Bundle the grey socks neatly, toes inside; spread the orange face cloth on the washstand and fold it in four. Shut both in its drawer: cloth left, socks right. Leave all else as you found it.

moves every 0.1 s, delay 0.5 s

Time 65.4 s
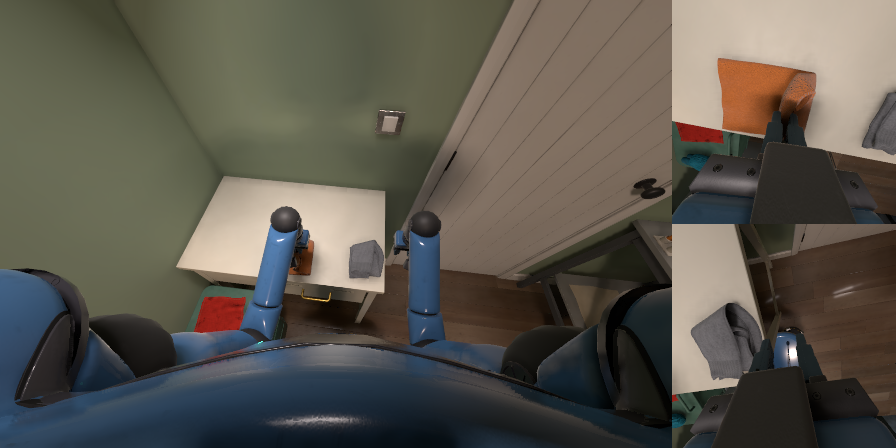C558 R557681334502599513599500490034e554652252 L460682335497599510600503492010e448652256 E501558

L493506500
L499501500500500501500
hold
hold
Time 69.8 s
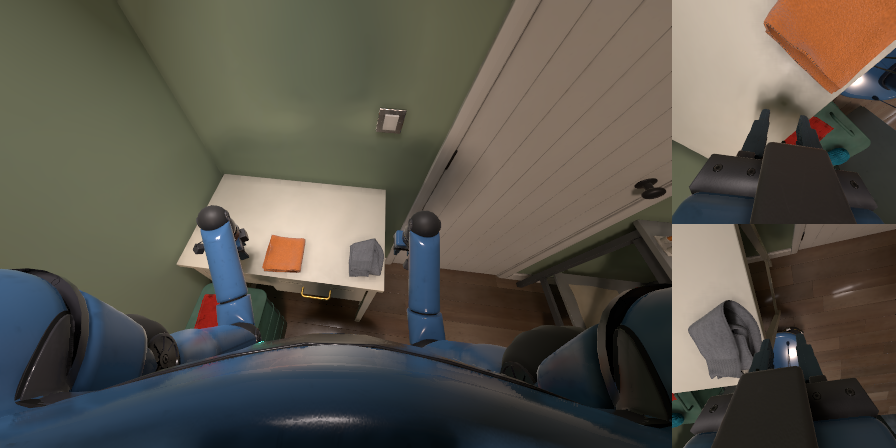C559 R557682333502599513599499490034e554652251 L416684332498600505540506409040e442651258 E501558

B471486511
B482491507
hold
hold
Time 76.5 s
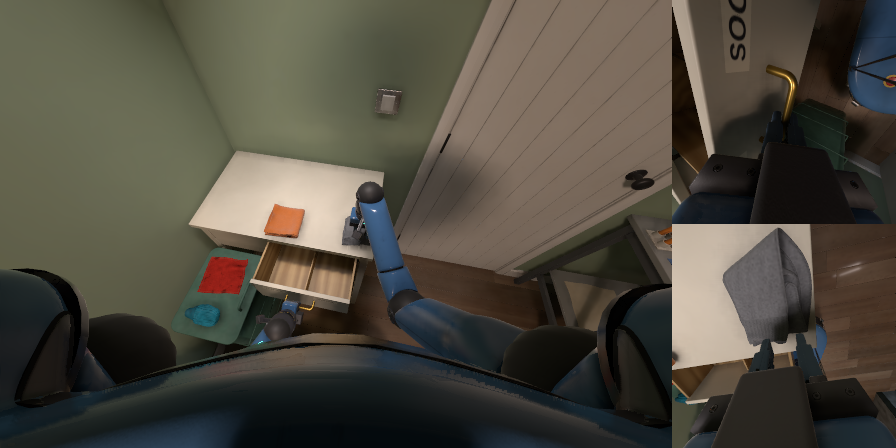C558 R522683352499600500598501481034e544646278 L460727293507588547484548414010e424638201 E501558

hold
hold
L500500500500500500500
hold
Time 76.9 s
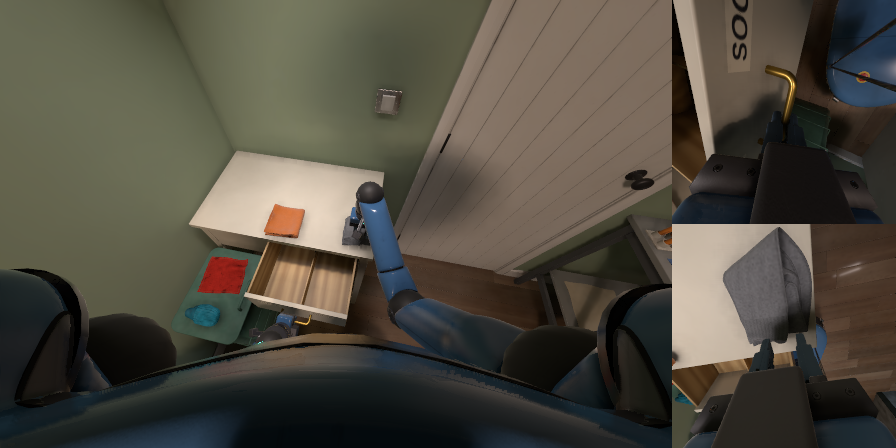C558 R522683352500600500598501481034e544646278 L459727284508591541483542411010e421635198 E501558

hold
hold
hold
hold
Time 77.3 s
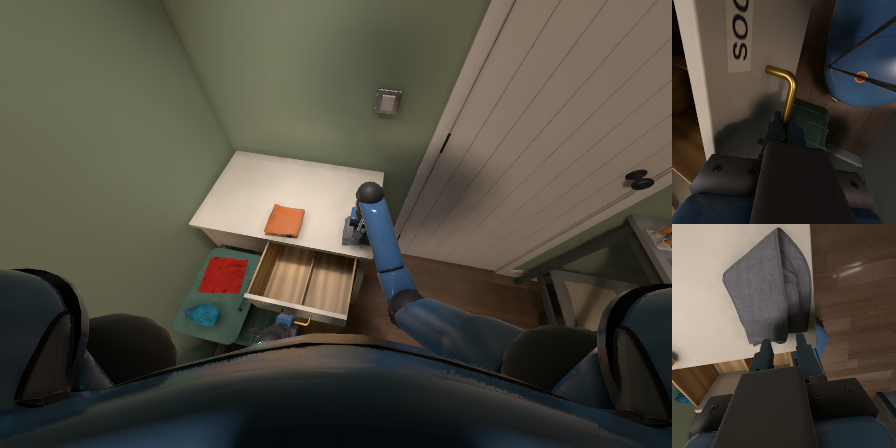C558 R522683352500600500598501481034e544646278 L459727284508591541483542411010e421635197 E501558

hold
hold
L500500500500500500516
hold
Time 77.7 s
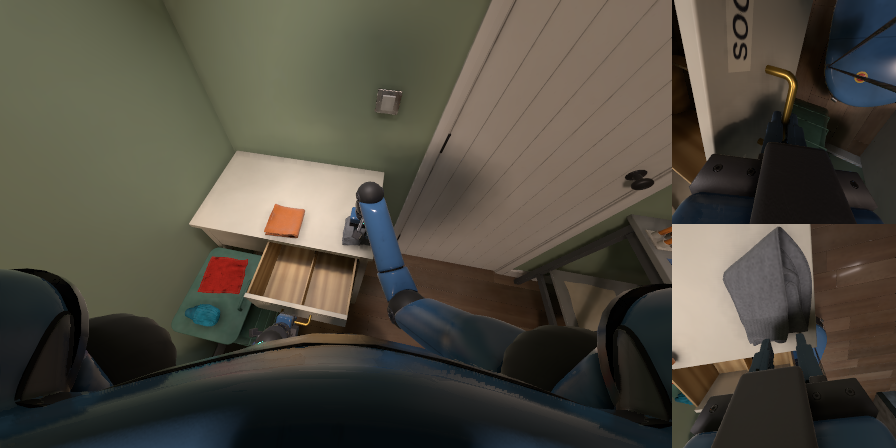C558 R522683352500600500598501481034e544646278 L459727284508591541483542411010e421635197 E501558

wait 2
L500497499
L498489494499501501500
L497482489
L497479487
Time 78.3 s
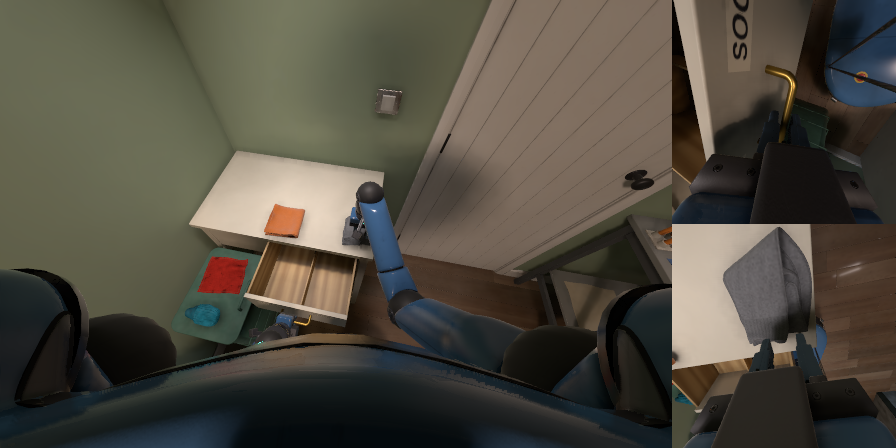C558 R522683352500600500598501481034e544646278 L459727284508591541483542411026e421635198 E501558

L498479490
L499487495
hold
hold
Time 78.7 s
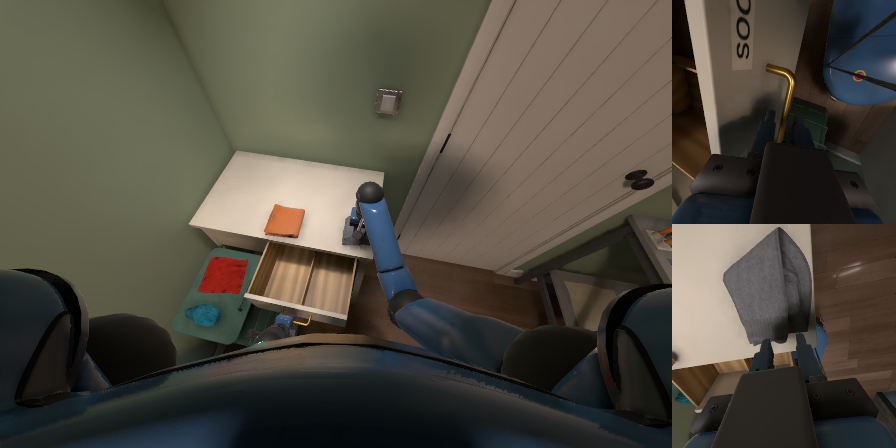C558 R522683352500600500598501481034e544646278 L458723281508591540482541410026e418633196 E501558

hold
L500500500
R500500500500500500534 L499497501499500500540
R499500504 L499483505494501501540
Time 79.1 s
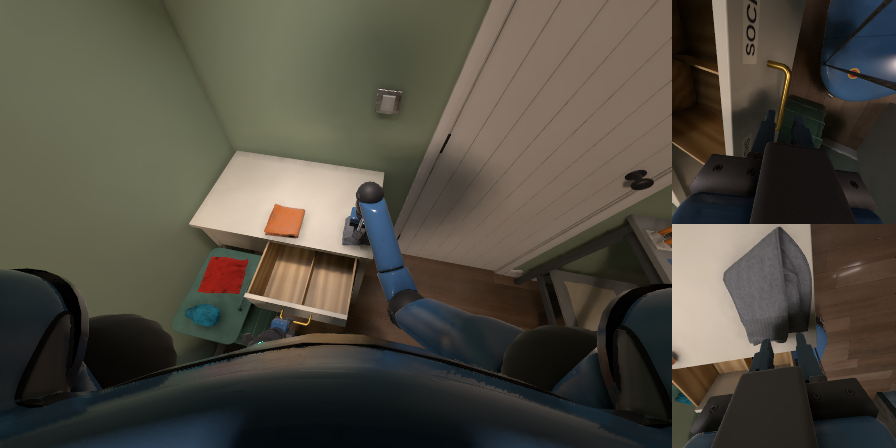C558 R522683352500600500598501481034e544646278 L457717278508591540482541410026e412630195 E501558

R499500507 L500469510489501502540
R500501509 L500462512487500503540
R500501509 L500460513486500503528
R498501509 L499460514485500503500
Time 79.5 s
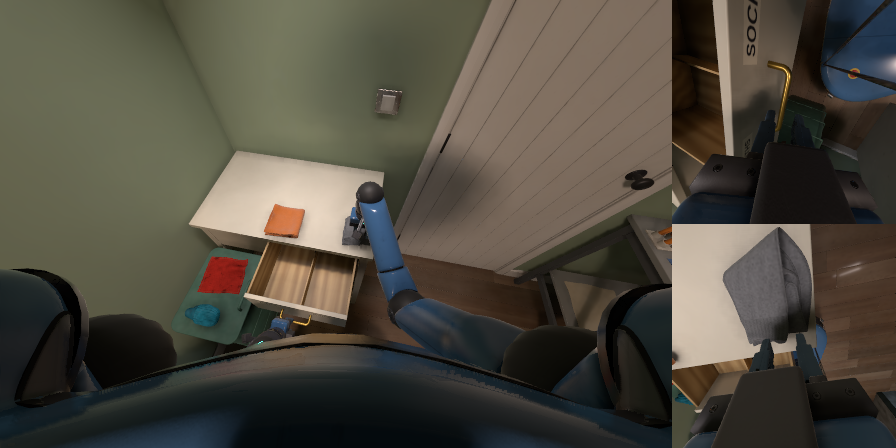C558 R522683352500600500598500481034e544646278 L457717278508592539482540410026e414630194 E501558

R498501509 L498462516486499503500
R498501509 L496473530490489501500
R499500509 L494487546495477499500
R499500509 L494495555497471499500
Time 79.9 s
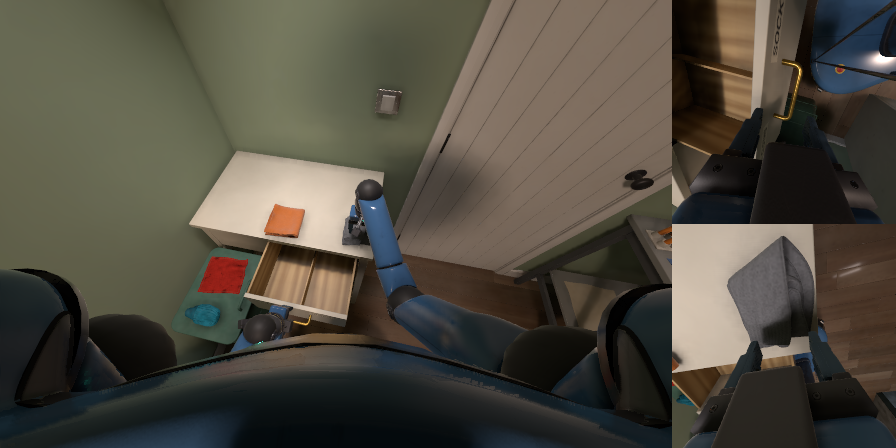C558 R522684356499600500598501481068e543644281 L457699284504598520481520404072e430636194 E501558

R499501508 L494496557497469500500
R498501509 L493496557498469500500
R498501509500500499500 L493496556499470499500
R498500508 L493496555499470499500
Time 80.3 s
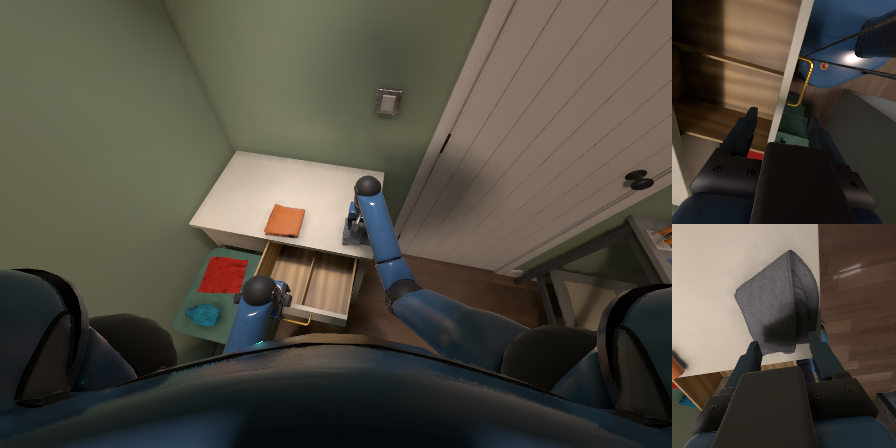C558 R521684360500600500598500481068e543642285 L455690296502600509497509400072e441647214 E501558

R498500508 L493495556499470499500
R500500505 L493495556499470499500
L494496556499470499500
L494496555499471499500
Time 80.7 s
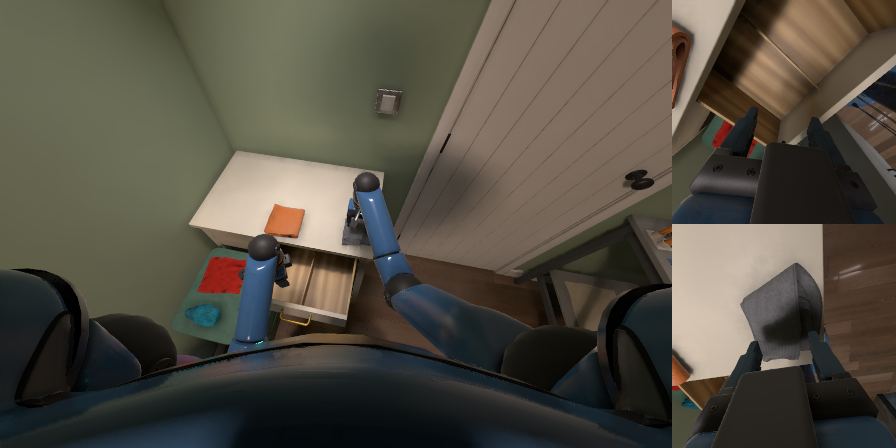C558 R520685364500600500598500481068e542640288 L452688324500600505548505412072e446653241 E501558

L494495555499471499500
L494495556499470499500
L494496553499471500500
L496497534500482500500
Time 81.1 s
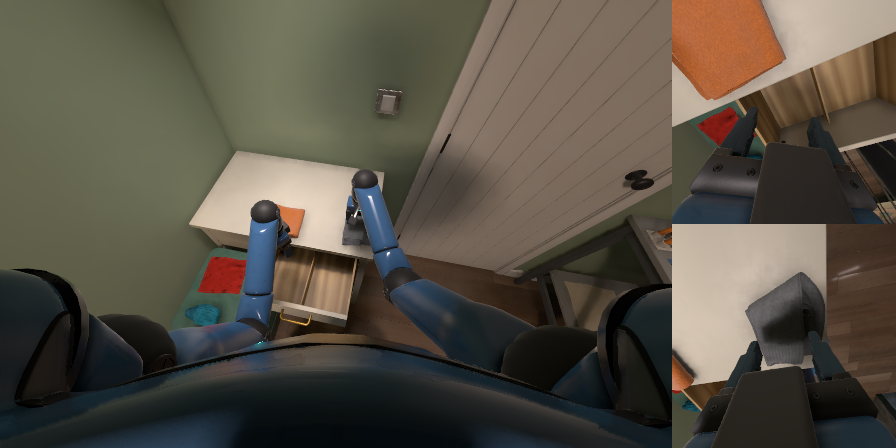C558 R520685366500600500598500481068e541639290 L449687346500600503579502438072e447650267 E501558

L499498512500493500500
L500500500501499500500
hold
hold
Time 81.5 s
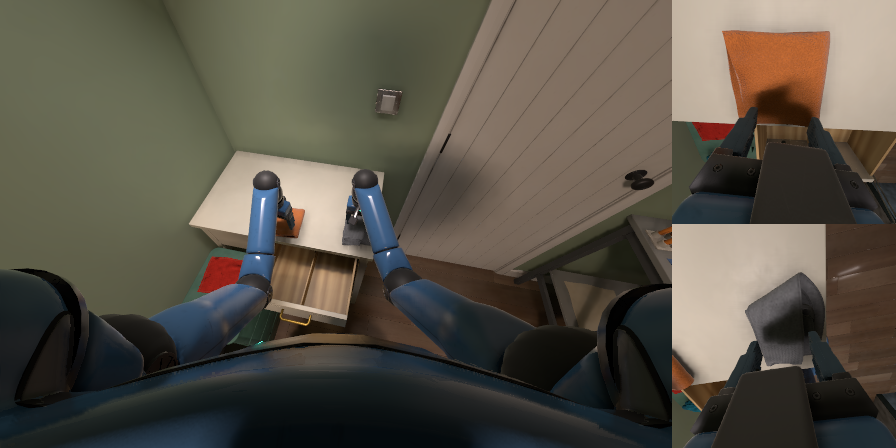C558 R520685366500600500598500481068e541639290 L446685370500600500598500478072e446640291 E501558

hold
R499511501 L500509501
R499521500 L500518501
R500523499499501501500 L500520500
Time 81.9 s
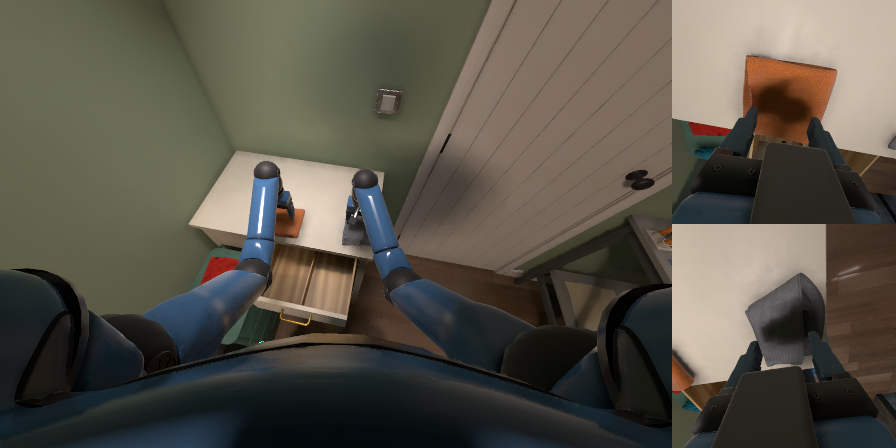C558 R520685366500600500598500481068e541639290 L445685373500600500599500484072e446638294 E501558

R500520499 L500518500
R500518500500500500500 L500517500500500500500
R500516500 L500515499
R500509500 L500509500
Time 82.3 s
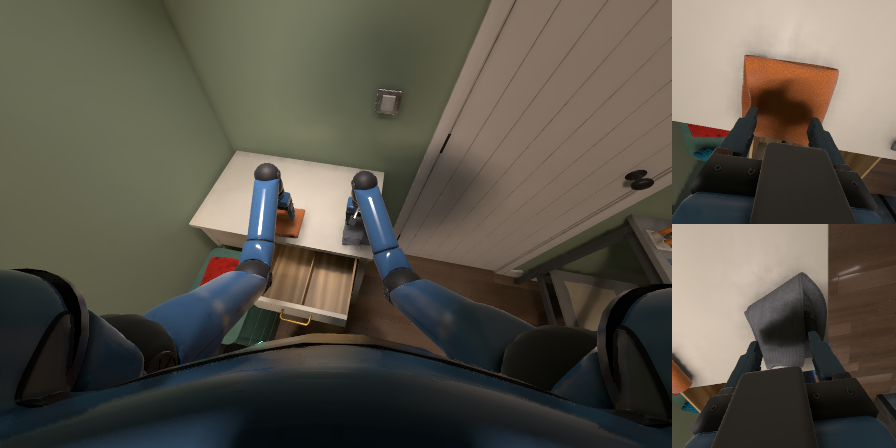C558 R520691366500600500598500480068e541640289 L445690373500600500599500484072e446639293 E501558

hold
hold
hold
hold
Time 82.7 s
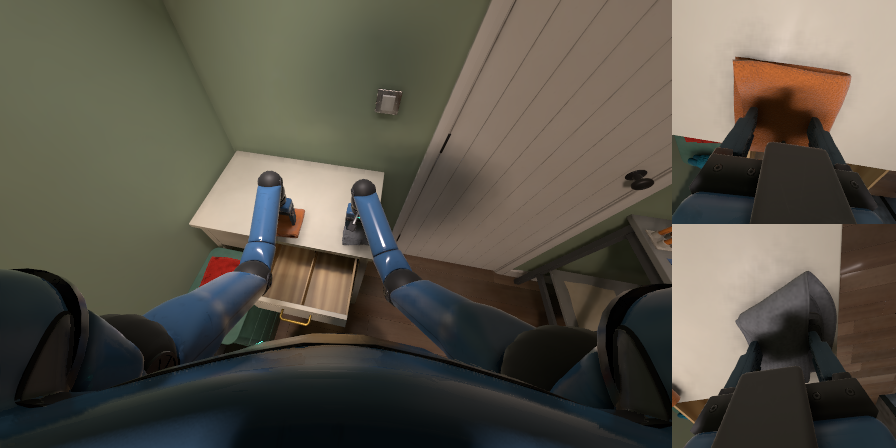C558 R520697366500600499598500480068e541640290 L445696374500600500599500484072e446639294 E501558

R500504500500500501490 L500504499499500500490
R500504500500500501490 L500504499499500500490
R500504500500500501490 L500505500499500500490
R500504500499500501490
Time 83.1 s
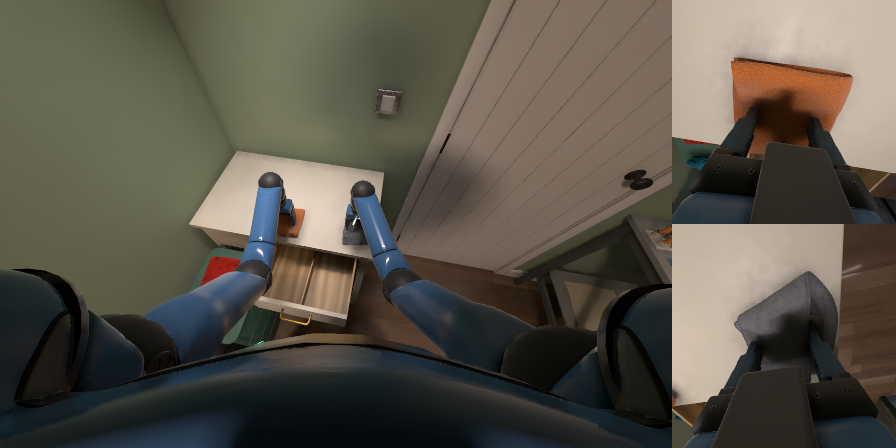C558 R520697366501600500598499480068e541640290 L445696374500600501599500484072e446639294 E501558

R499504500499500501490 L500504499500500499490
R499504500500500501490 L500504500500500499490
R499504500500500501490 L500505500499500500490
R499504500499500500490 L500504500499500500490
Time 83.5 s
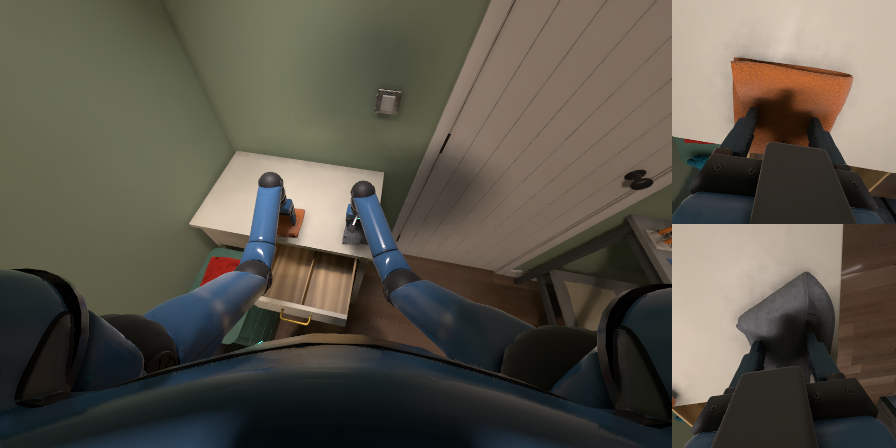C558 R520697367500600500598500480059e541640290 L445696374500600500599500484063e446639294 E501558

R499504500499500500490 L500504500500500500490
R499504500500499501490 L500505500500500500490
R499504500500499501490 L500504500499500500490
R500504500499500501490 L500504499499500500490
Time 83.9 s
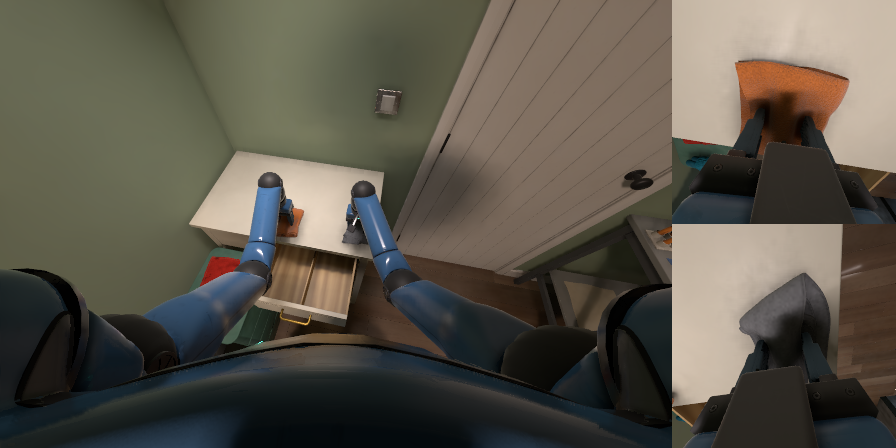C558 R520697367500600500598500480048e541640290 L445696374500600500599500484050e446639294 E501558

R499504500499500501490 L500505500500500500490
R499504500500500501490 L500505500500500500490
R499504500500500500490 L500504500499500500490
R500504500499500500492 L500505500499500500490
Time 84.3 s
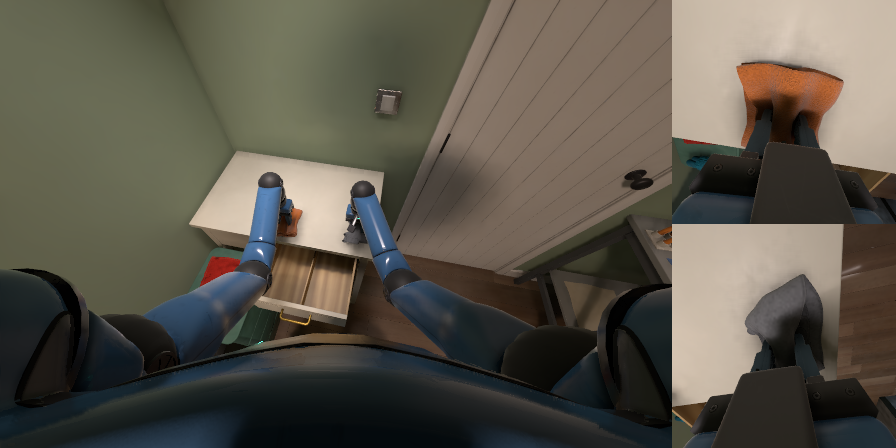C558 R520697367500600500598500480023e541640290 L445696374500600500599500484027e446639295 E501558

R500504500499500500492 L500505500499500500490
R500504500500500501492 L499505499500500500491
R499498499500500501492 L499500499500500500491
R498486497499500500493 L500490498499500500492
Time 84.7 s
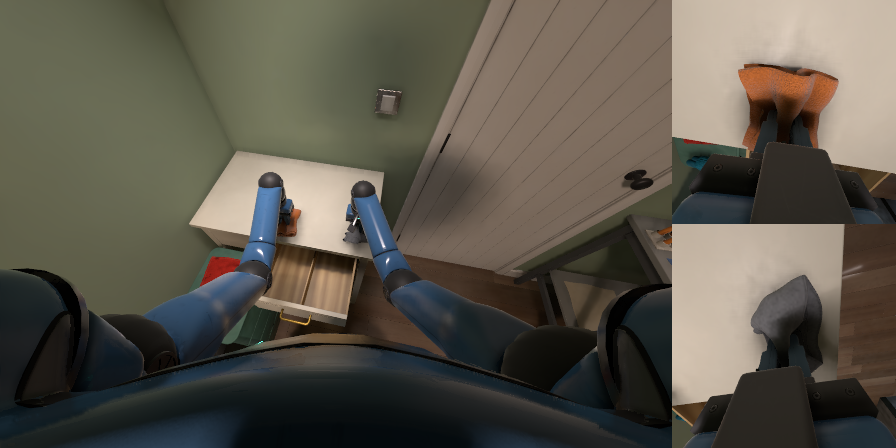C558 R520697367500600500598500480015e541640290 L445696374500600500599500484018e446639294 E501558

R495477494 L500481494
R493471490 L500475489500501500500
R489473481 L501475481
R484478473 L502479472
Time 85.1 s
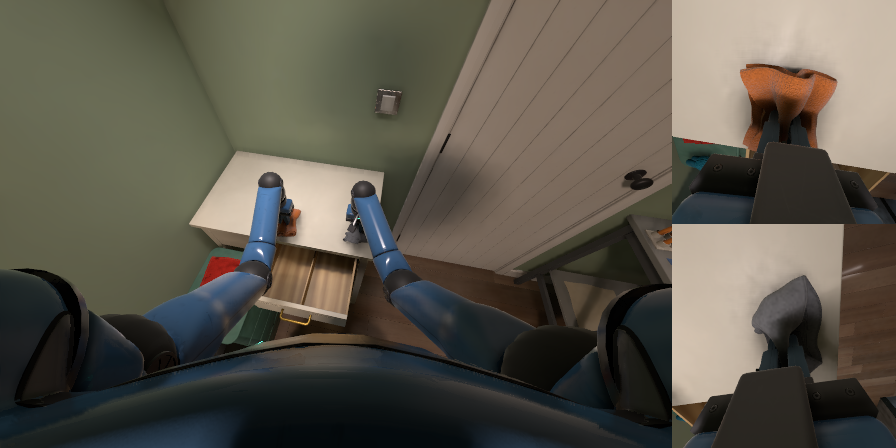C558 R520696366500600500598500480015e541640289 L445695374500600500599500485016e446639294 E501558

R479486466 L503486466500501500500
R476493462 L503493462502502500500
R474498459500500501500 L502498459504502500500
R473501457502500502500 L502501457504501499500
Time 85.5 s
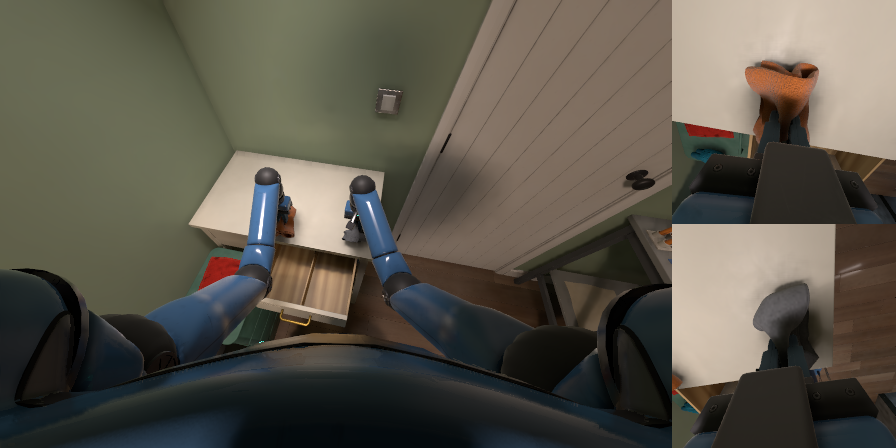C558 R517686361500600500598500480015e541641285 L445686368500600500599500484016e446641289 E501558

R473501456503500502500 L503501457504501499500
R473501457503500503500 L503501457504502500500
R473501457502500503500 L503501457503502500500
R473501457 L503501457
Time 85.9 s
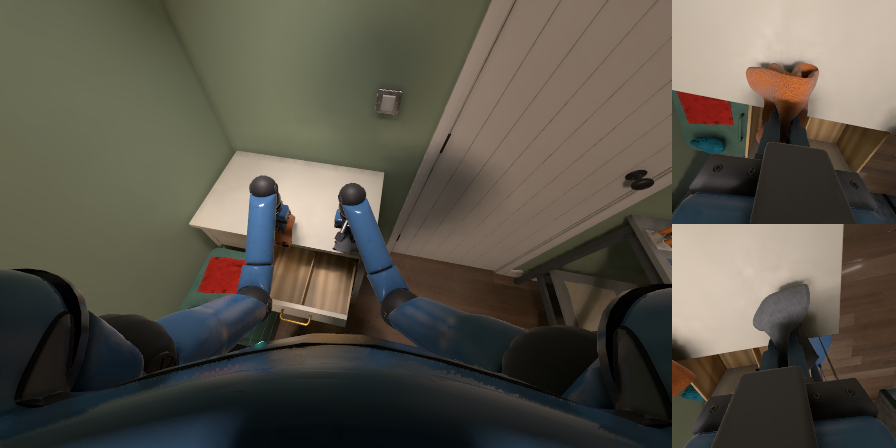C558 R507682345500600500598501480015e539646275 L447682352500600504598501483016e446648274 E501558

R479501467 L502501467500501500500
R490501485 L501501485
hold
hold
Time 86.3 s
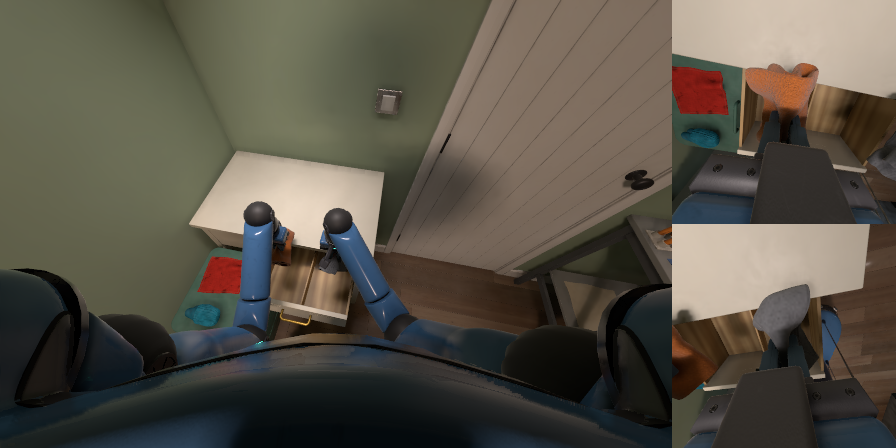C558 R494682323496600505598505480015e541650261 L448682331501599511598501481016e446652253 E501558

L500500502500501500500
hold
R500499499
hold
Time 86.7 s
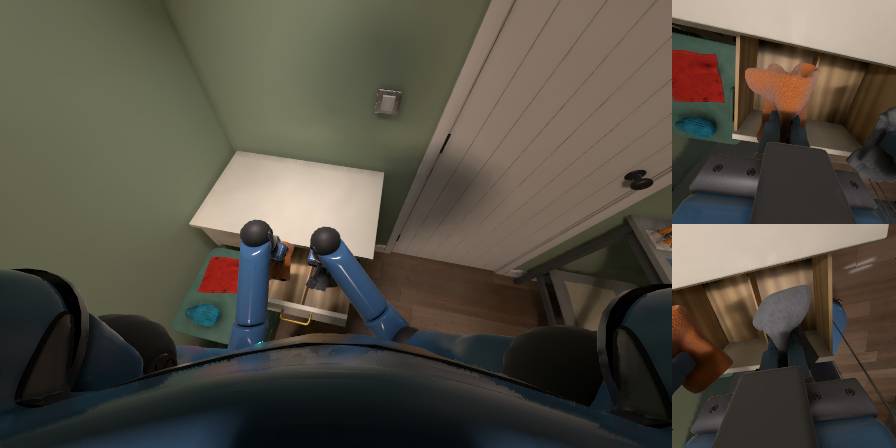C558 R490683317496600505598505480015e542651258 L449683325501599510598501481016e446653245 E501558

L500500499500501500500
R500499499
hold
R500500499
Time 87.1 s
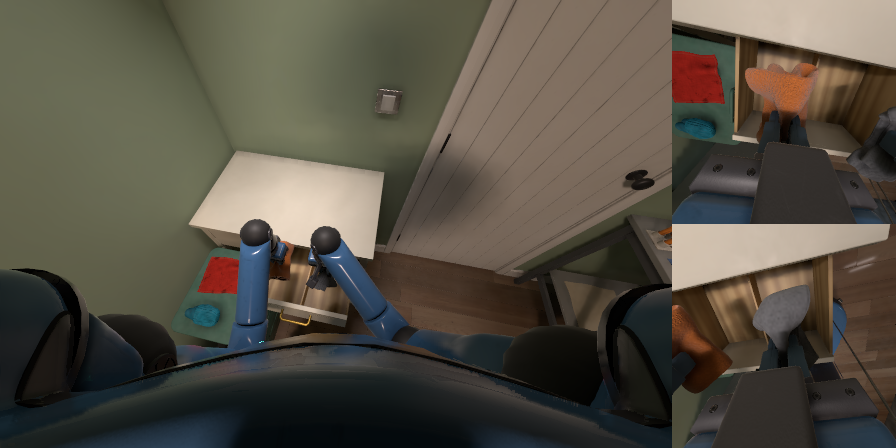C558 R490683317496600505598505480015e542651257 L449683325501599510598501481016e446653244 E501558

hold
hold
hold
R500521500499499500500 L500520500498501500500
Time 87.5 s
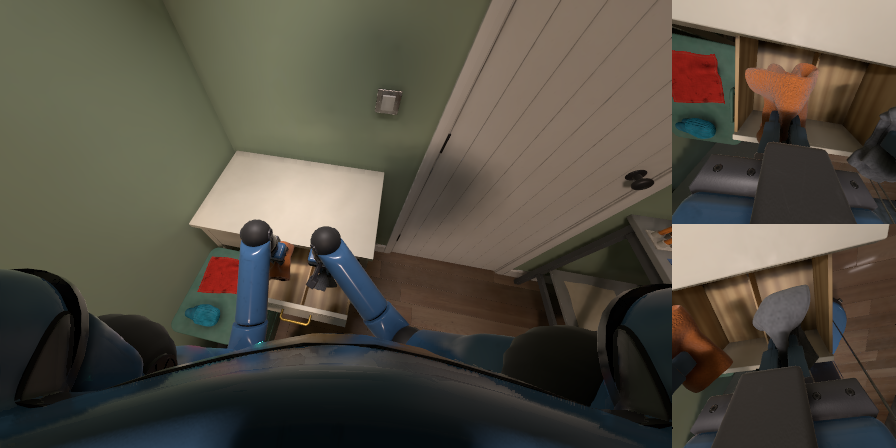C558 R490682317496600505598505480015e542651257 L449683325501599510598501480016e446653244 E501558

R500542500498499499500 L500541500496501500500
R501549500498500498500 L500549500496500500500
R501548501499500498500 L501548500496500500500
R500548502499499499500 L501547501496501500500
R500547504499499499500 L501546503497501500500
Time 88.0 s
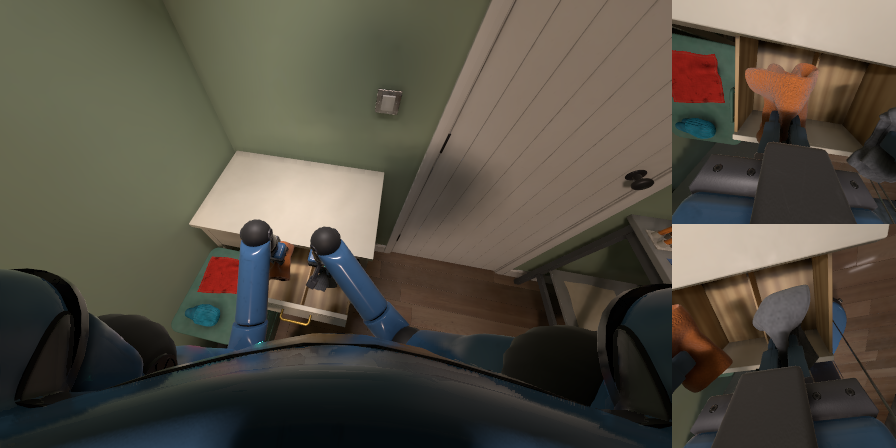C558 R490683317496600505598505480015e543651257 L449684325501599510598501480016e446653244 E501558

R501544506499500500500 L501544506
R502542507 L502541507
R502539506 L502538505500500500500
R501536504 L501536504
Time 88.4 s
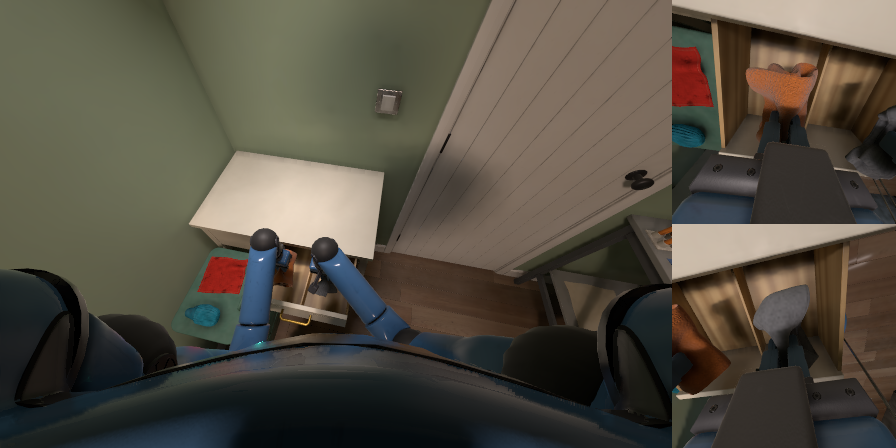C558 R490708317499600501598501481015e543651256 L449708325500600502598500480016e446653244 E501558

R500534502 L500534502
R500530501 L500530501
R500518500 L500518500
hold
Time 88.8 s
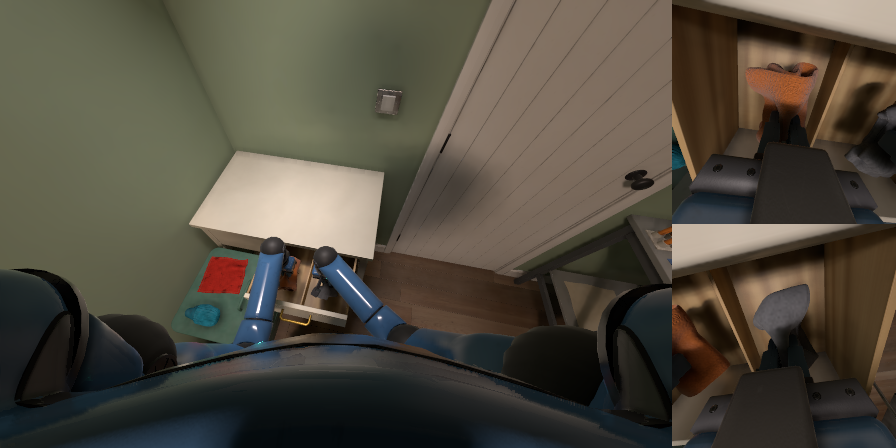C558 R491725319499600500598500481015e541650260 L449725327500600500598500480015e446653249 E501558

hold
hold
hold
R500500500
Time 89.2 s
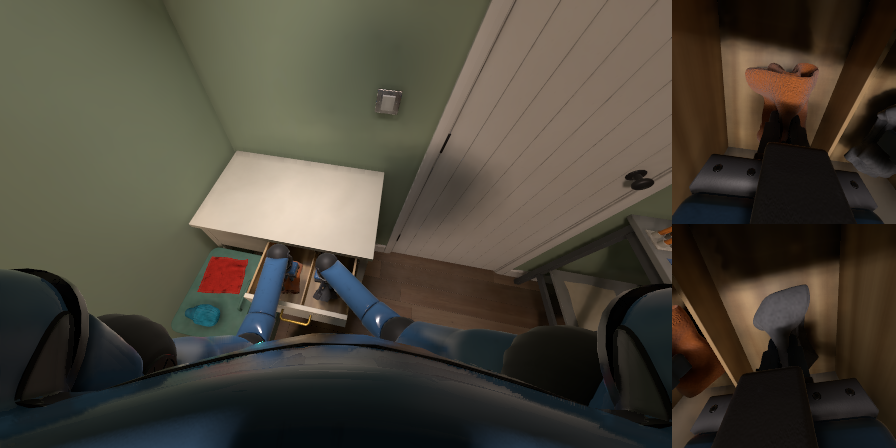C558 R491739320499600500598501481015e538649263 L449739328500600500598500481015e447652253 E501558

L500501500
R500502500 L500502500
R500504500 L500503500
R500505500 L500504500
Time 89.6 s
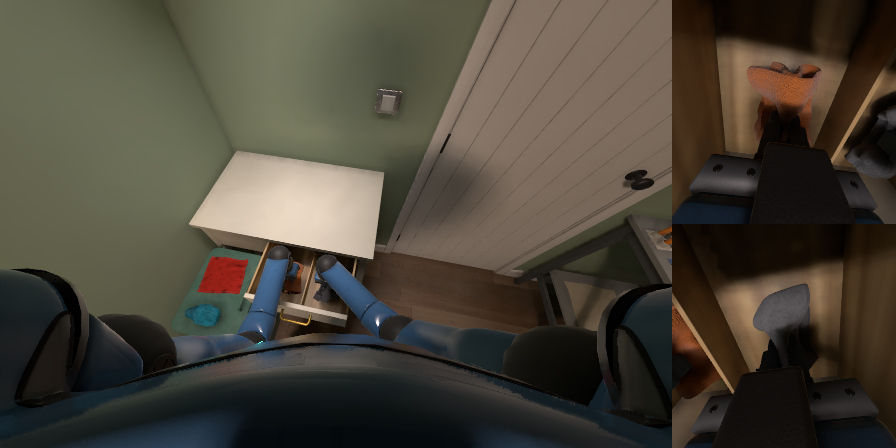C558 R491739320499600500598501481015e538649263 L449739329500600500598500480015e446652253 E501558

R500505500500500499500 L500505500
R500505500 L500505499
R500505500 L500504499
R500505500 L500504500500501500500
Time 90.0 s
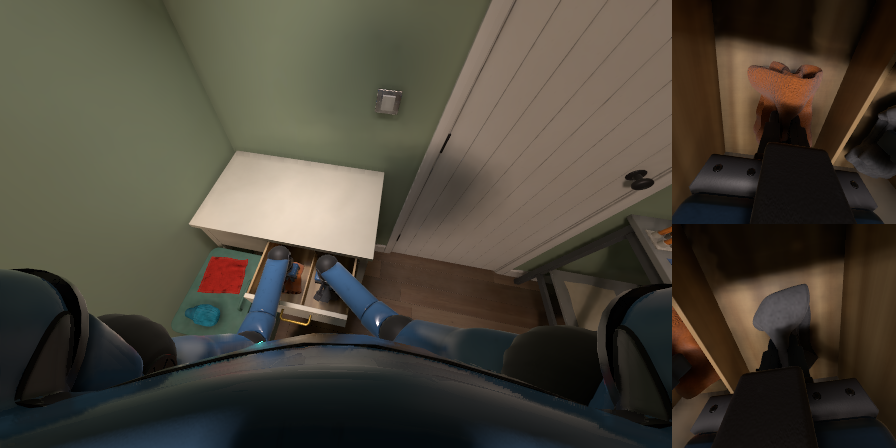C558 R491741320499600500598501481015e538649264 L449740329500600500598500480015e446652254 E501558

R500505500 L501505500
R500505500 L501506499
R500505500 L500507499
R500499500 L500499500
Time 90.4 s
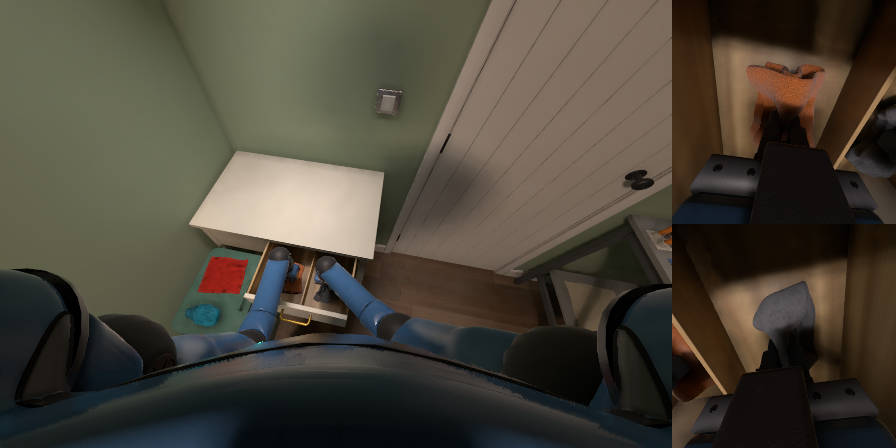C558 R491743320500600500598500481015e537649265 L449742328500600500598500480015e447652254 E501558

L500497501
R500498500
hold
hold
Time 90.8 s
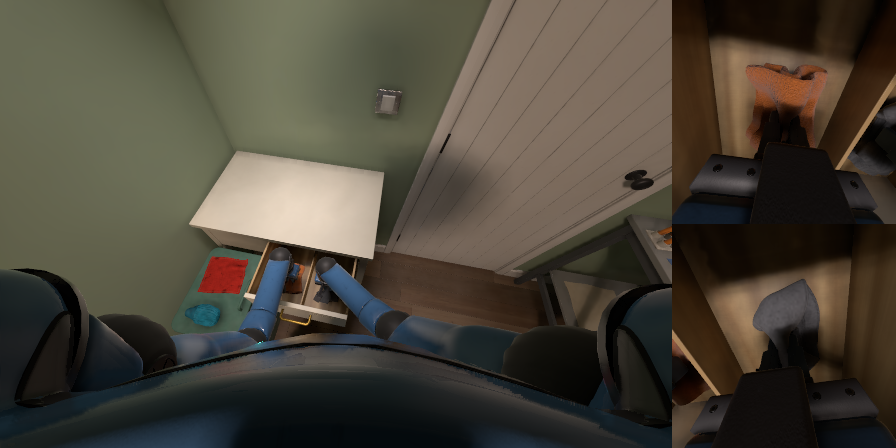C558 R491745320500600500598500481015e535648266 L449744329500600500598500480015e446652256 E501558

R500500500
R500500500500500500540 L500501500500500500540
R500501500500500500540 L500502500500500500540
R500502500500500500540 L500502500500500500540
R500501500500500500540 L500502500500500500540
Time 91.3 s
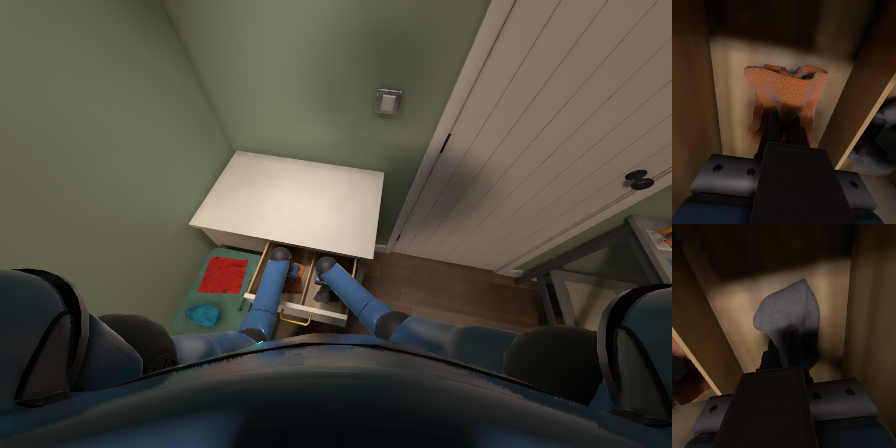C558 R491744320500600500598500481015e536648266 L449743329500600500598500480015e447652255 E501558

R500493500500500500540 L500494500500500500540
R500473500500500500540 L500473500500500500533
R500462500500500500527 L500462499
R501475499 L501474499
R501492499
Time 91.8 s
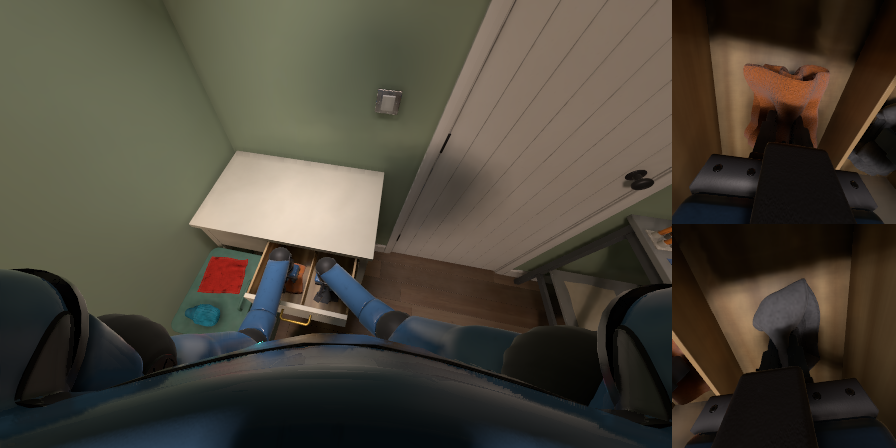C558 R491745320500600500598500480032e536648266 L449743329500600500598500481044e447652255 E501558

hold
hold
hold
hold
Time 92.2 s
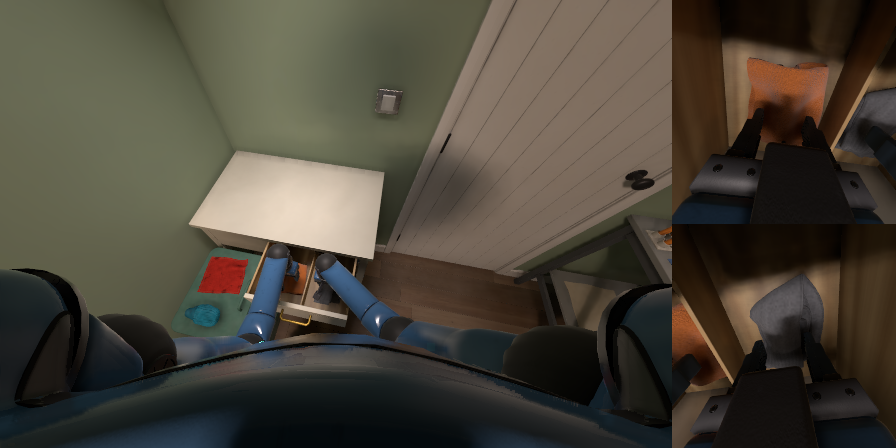C558 R491734320500600501598500480061e539650261 L449732328500600501598500481067e446653251 E501558

hold
R500500500500500500460 L500499499500500500460
R500500500500500500460 L500500500500500500460
R500500500500500500460 L500500500500500500460
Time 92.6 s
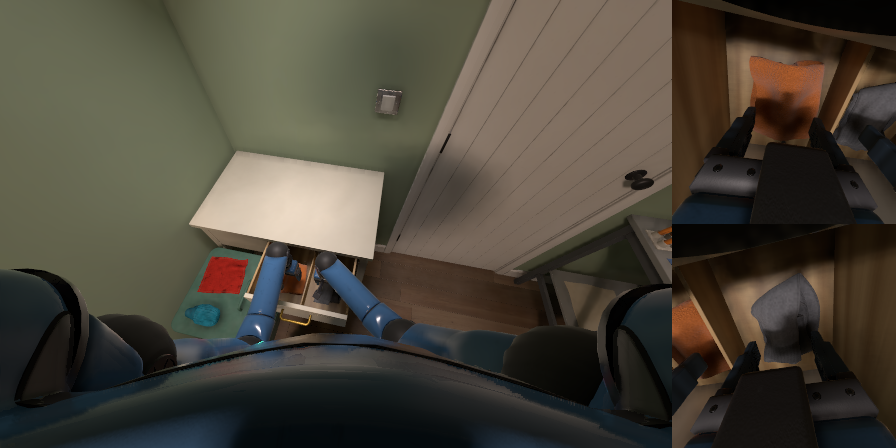C558 R491733320500600500598500480074e540650261 L450732328500600500598500481077e447653251 E501558

R500500500500500500460
R500500500500500500460 L500500500500500500460
R500499500500500500460 L500500500500500500460
R500499500500500500472 L500500500500500500463
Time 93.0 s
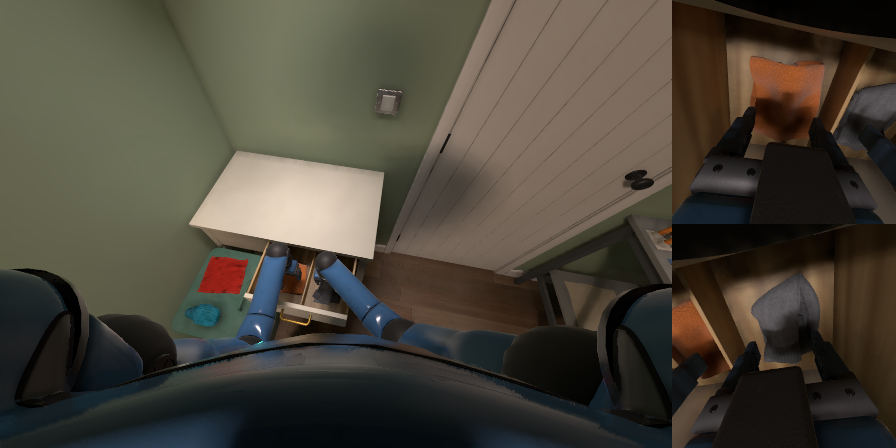C558 R491733320500600500598500480071e539650262 L450732328500600500598500481077e446653251 E501558

hold
hold
hold
R500504499 L500502500
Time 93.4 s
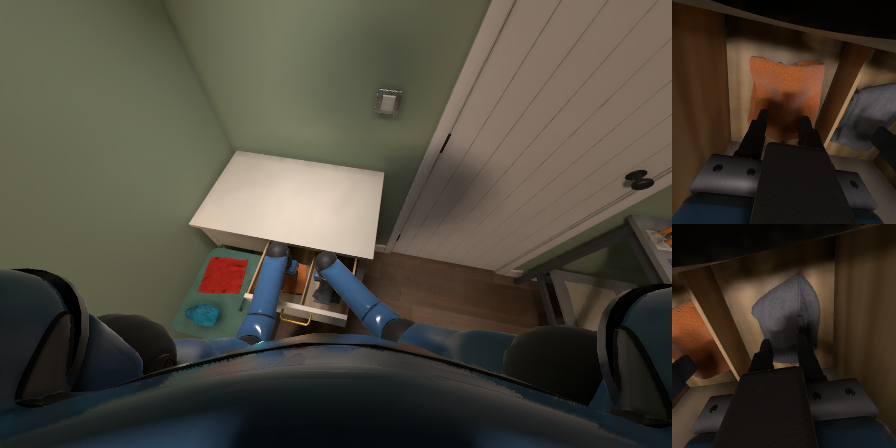C558 R491733320500600500598500480013e539650261 L450732328500600500598500481023e446653251 E501558

R500514499 L500509500
R500524499 L500516500
R500528500 L499519499
R500517501 L499520500
